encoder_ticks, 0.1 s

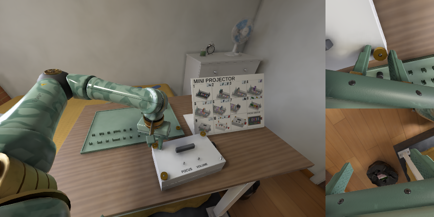R joints 65 85 -35 115 146 -136 47, 401 -442 981, 0 0 -100, -56 83 0, 110. L joints 112 61 -105 127 120 -99 116, 417 255 883, 0 0 -100, -34 94 0, 33. Torso joints 234. Base. Head 36 35. Camera 184 51 1284, 66 47 -58, 58 -81 0
2787,3015,1647,3358,3710,497,2579,110,3320,2746,856,3497,3410,923,3366,33,234,0,0,2048,2452,2450

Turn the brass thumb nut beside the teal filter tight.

2787,3015,1647,3358,3709,497,2579,110,3352,2744,820,3497,3406,949,3688,33,234,0,0,2048,2452,2451
